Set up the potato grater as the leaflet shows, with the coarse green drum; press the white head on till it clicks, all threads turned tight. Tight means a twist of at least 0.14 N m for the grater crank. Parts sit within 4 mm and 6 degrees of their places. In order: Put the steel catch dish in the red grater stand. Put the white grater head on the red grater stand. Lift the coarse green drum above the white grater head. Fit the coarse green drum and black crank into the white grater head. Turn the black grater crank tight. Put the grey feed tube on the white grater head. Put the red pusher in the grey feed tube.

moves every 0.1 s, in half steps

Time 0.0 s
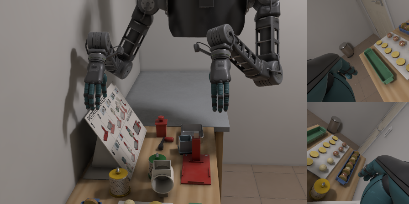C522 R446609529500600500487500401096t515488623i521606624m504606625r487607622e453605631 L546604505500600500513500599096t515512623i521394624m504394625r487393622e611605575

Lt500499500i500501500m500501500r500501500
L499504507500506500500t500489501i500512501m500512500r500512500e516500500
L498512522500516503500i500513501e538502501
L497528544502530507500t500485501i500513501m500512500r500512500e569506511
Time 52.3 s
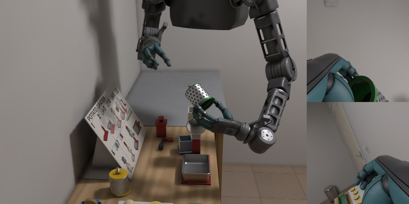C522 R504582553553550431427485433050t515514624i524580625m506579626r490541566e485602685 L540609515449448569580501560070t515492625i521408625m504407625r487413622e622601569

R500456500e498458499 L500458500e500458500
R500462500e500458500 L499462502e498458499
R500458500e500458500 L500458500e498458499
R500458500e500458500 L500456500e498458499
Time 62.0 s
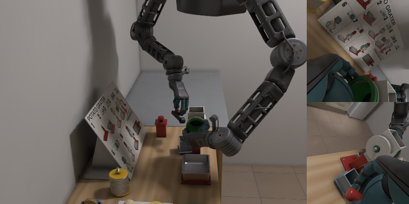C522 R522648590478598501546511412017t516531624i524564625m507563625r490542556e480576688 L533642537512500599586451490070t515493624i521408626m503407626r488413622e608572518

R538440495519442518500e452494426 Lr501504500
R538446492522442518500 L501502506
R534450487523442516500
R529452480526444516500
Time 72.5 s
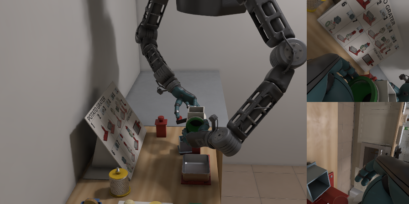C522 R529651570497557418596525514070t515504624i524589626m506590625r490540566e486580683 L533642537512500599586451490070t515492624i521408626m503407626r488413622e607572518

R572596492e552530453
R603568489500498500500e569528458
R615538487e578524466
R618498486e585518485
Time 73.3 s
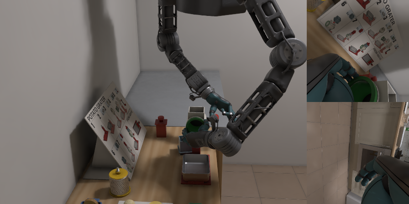C522 R567652565498557418596525515074t516501624i524589626m506590625r490540566e514587678 L533642537512500599586451489070t515492624i521408626m503407626r488413622e607572518

R476382504t499505500e505492541
R440396510t497506500
R409416510t494506500
R387448510t492504500
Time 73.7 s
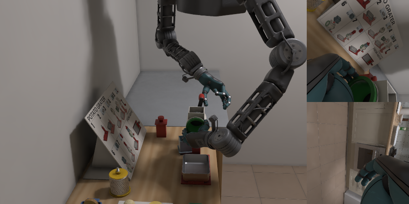C522 R556630566498557418596524514068t517506625i524589626m506590625r490540566e509585686 L533642537513500599586451489070t514492624i521408626m503407626r488413622e607572518

R376488514t496501500e421482523
R386532515t500498500
R406568510t502497500
R438598506t502497500
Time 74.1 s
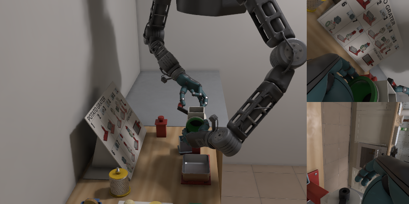C522 R532636569498557418596525515068t514506625i524589626m506590625r490540566e494581688 L533642537512500599586451490070t515492624i521408626m503407626r488413622e607572518

R475614502
R521614497
R556604492e549522457
R590582489
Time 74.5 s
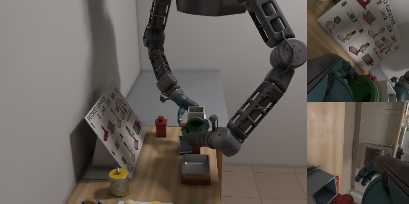C522 R534659568498557418596525515070t515504625i524589626m506590625r490540566e497584681 L533642537512500599586451490070t515492624i521408626m503407626r488413622e607572518

R611554488
R618516486
R617478488
R596438488e578502513
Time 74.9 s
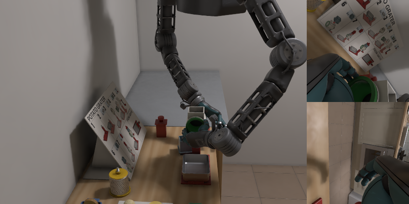C522 R558664565498557418596525515071t515503624i524589626m506590625r490540566e512587675 L533642537512500599586451489070t515492624i521408626m503407626r488413622e607572518

R569408492e569496529
R528390497e543492536
R493384502t500504500
R455390507t498505500
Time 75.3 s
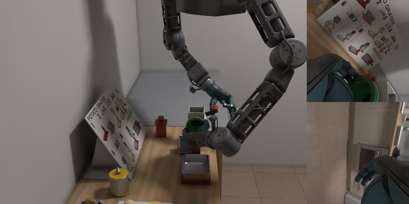C522 R566642564498557418596525515074t518501624i524589626m506590625r490540566e521586682 L533642537513500599586451489070t515492624i521408626m503407626r488413622e607572518

R423404509t496506500
R395434511t494505500e441492527
R380468512t495502500
R396498512t499499500
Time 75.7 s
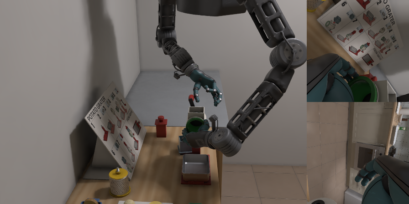C522 R549628566498557418596524515068t514507624i524589626m506590625r490540566e509584688 L533642537512500599586451489070t514492624i521408626m503407626r488413622e607572518

R420516509
R450528507t501497500
R462528505t502496500
R473526504t503495500
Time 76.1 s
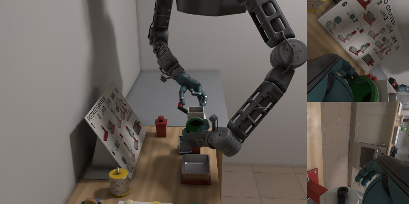C522 R533633568498557418596524515067t512508624i524589626m506590625r490540566e501583689 L533642537512500599586450490070t516492624i521408626m503407626r488413622e607572518

R479520503t504494500
R489514504t505494500 Lm502511499r502503500
R493508502t507493500
Rt508493500 Lt495464493
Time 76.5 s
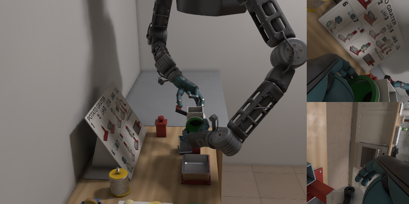C522 R531635568498556417596525515067t510507624i524589626m506590625r490540566e500583689 L533642537511500599586450490070t519492624i520407625m503407625r488413622e608571518

Rt509493500 L499500502
R499502502t510489500i500503500m500502500 Lt495472496i500516500m501508500r501503500
R504496501t511489500 Lt498491500i500505501m501503500r500501500
R509490502t511489500 Lt500501500i500499500m500499500r500499500
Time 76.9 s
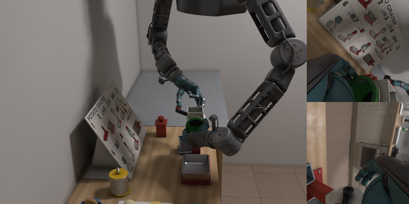C522 R532634568498557418596525515077t516500624i524592626m506591625r490540566e500583689 L533642537512500599586450490071t519493625i520406625m503407625r488413622e608572518

R520480507t509492499e518500510 Lt500503500i500497500m500497500r500496500
R530474517t506496499 Lt500504500i500495500m500495500r500494500
R529478537503502497500t499502500 Lt498518498i500490499m500487500r500487500
R517488558504504493500t494506501 Lt497515499i501491499m501490500
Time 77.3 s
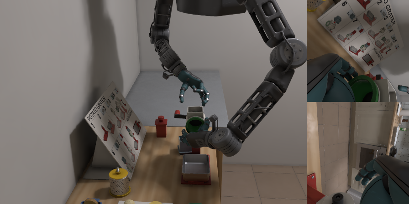C522 R537630574498558418596523514081t521496624i524592626m506592625r490540566e503582693 L533642537512500599586451490092t518505624i520397625m503397626r488403622e607572518

R504496561509510479500t493506501 Lt497509500i501497500m501497500r499492500
R493500552515516466500 Li501503501m501503500
R483502536521522455500t498502500 L499500492t498498501
R475504526527526449500e497490516 L498500480m500502500
